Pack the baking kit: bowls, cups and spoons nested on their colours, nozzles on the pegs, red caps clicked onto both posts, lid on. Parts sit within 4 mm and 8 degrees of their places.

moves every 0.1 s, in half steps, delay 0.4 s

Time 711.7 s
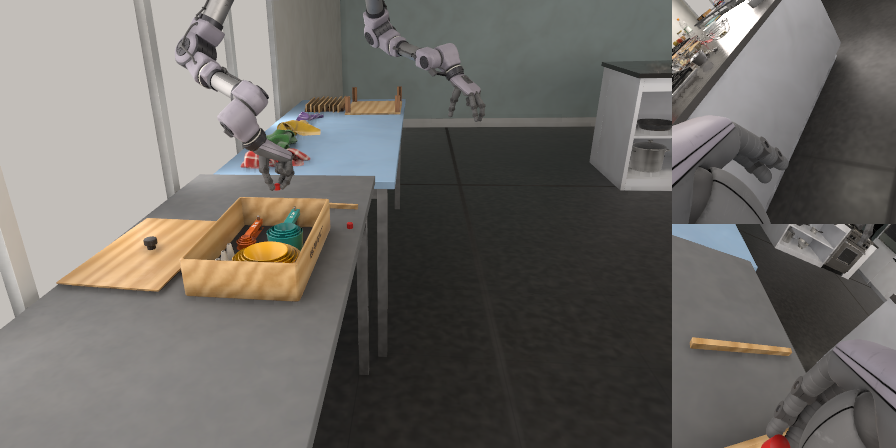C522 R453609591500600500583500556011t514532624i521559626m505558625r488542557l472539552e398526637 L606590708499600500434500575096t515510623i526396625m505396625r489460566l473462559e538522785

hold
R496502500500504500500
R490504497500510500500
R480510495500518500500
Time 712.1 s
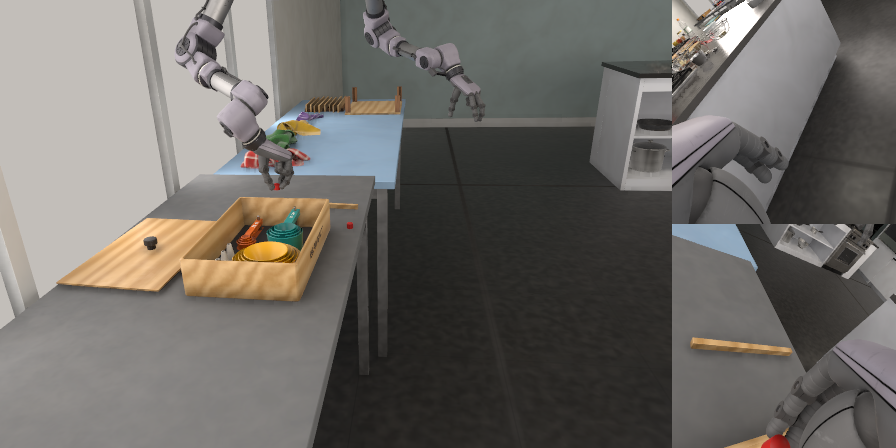C522 R453609591500600500583500556011t514532624i521559626m505558625r488542557l472539552e398526637 L607590707499600500434500575096t515510623i526396625m505396625r489460566l473462559e539522785

R472514494500526500500
R466516494500530500500
R466516494500532500500
R466516492500534500500
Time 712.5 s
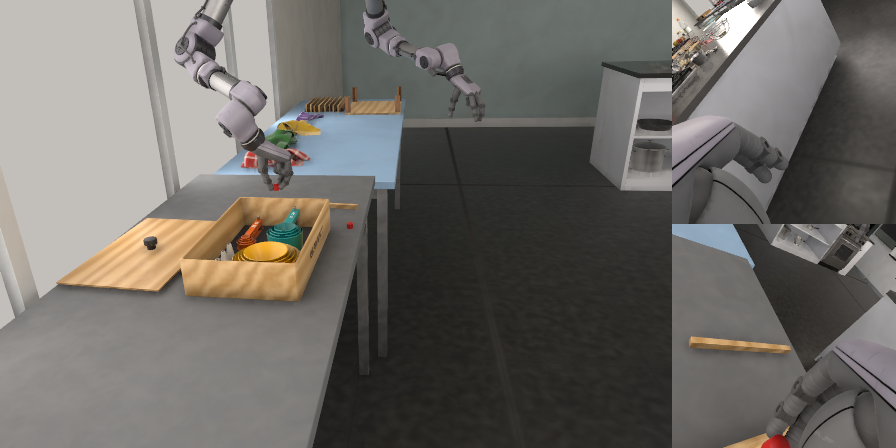C522 R452609591500600500584500553011t514532624i521559626m505558625r488542557l472539552e397525637 L607590707499600500434500575096t515510623i526396625m505396625r489460566l473462559e539522785

R468514492498532500500
R470516494498528500500
R476518497500522500500
R488520497500512500500
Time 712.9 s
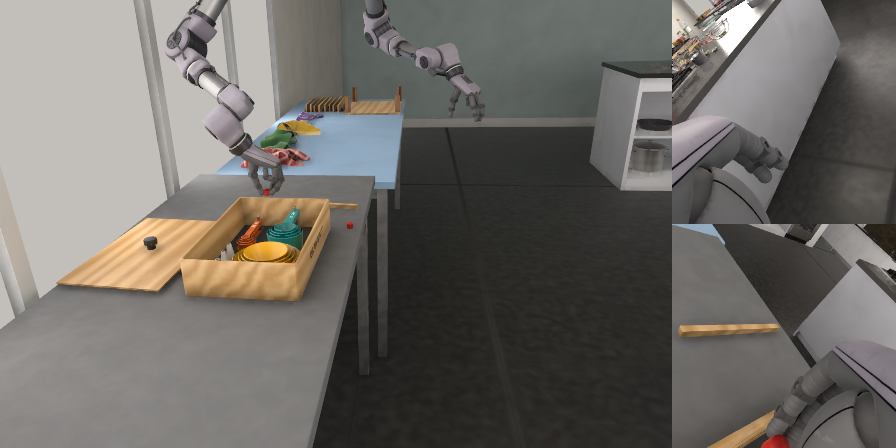C522 R445612589500600500594500534011t514532624i521559626m505558625r488542557l472539552e391521638 L607590707499600500434500575096t515510623i526396625m505396625r489460566l473462559e539522785

R498518498
R502512500
R500504500500500500500
hold
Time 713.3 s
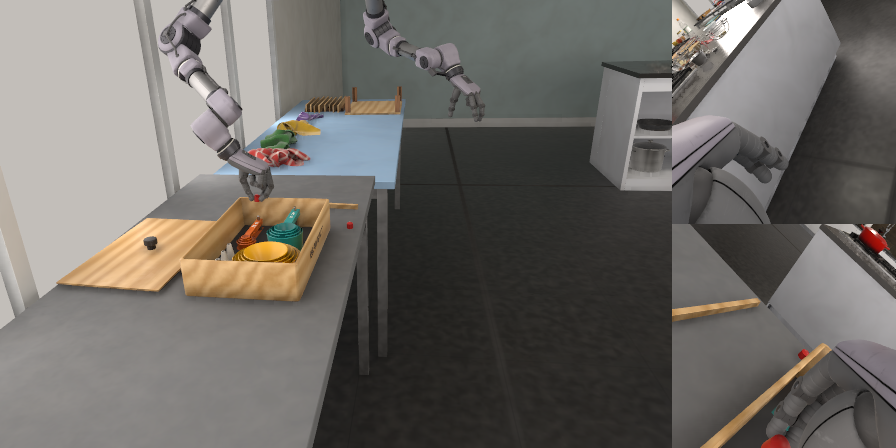C522 R439616588500600500599500513011t514532624i521559626m505558625r488542557l472539552e387519639 L607590707499600500434500575096t515510623i526396625m505396625r489460566l473462559e539522785

hold
R500506502
R500514502498500500500
R502522500
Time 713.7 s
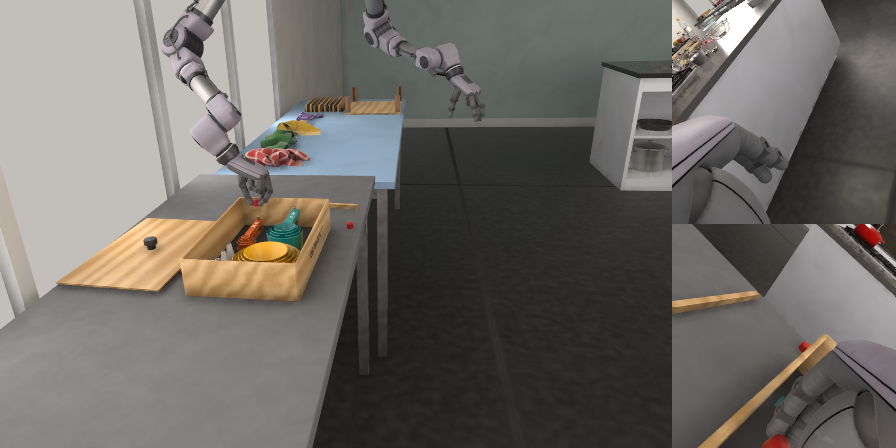C522 R439619588500600500599500511011t514532624i521559626m505558625r488542557l472539552e389520640 L607590707499600500434500575096t515510623i526396625m505396625r489460566l473462559e538522785

R500524500
R500524498
R500526500
R502520500
